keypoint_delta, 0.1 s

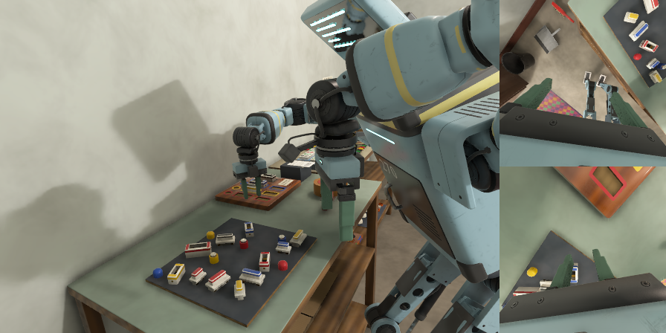R -29 432 1047, 1 100 0, 95 -1 32, 37. L 132 271 518, 0 100 0, -2 0 100, 110. Base. Camera 539, -3 30 95, 100 9 0

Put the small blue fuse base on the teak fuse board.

R491501450498500503501500493 L500500500 B500500500
